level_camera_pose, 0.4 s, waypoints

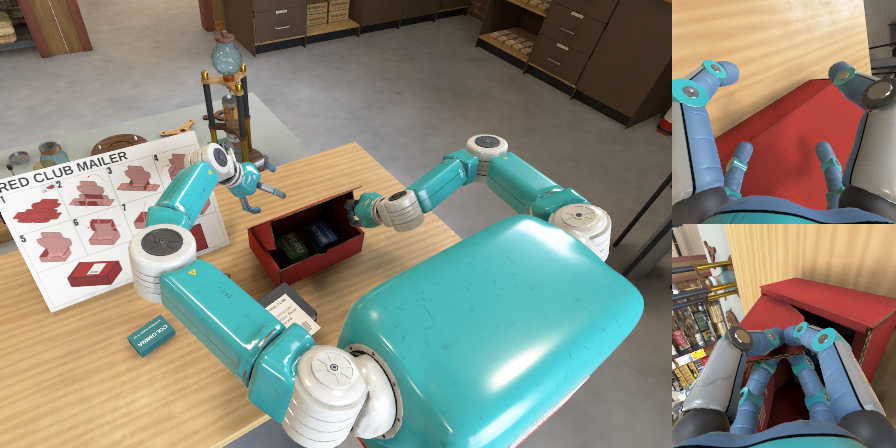R 99 733 772, -41 64 65, -38 52 -76, 1, tips 0 -7 122, 8 0 122, 0 7 122, -8 0 123. L -124 713 808, 46 73 50, 30 -66 69, 93, tips 0 53 123, 53 0 123, 0 -53 123, -54 0 124. Base. Camera 861, 5 71 70, 100 -8 0
R525683443459564565462552424001t500500500i500500500m500500500r500500500 L469678452546573550530434569093t500500500i500500500m500500500r500500500 B500500500

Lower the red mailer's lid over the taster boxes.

R525683443459564565462553424000t500518487i472499477m501473478r528499478 L487682462561563549531425558094 B499500500
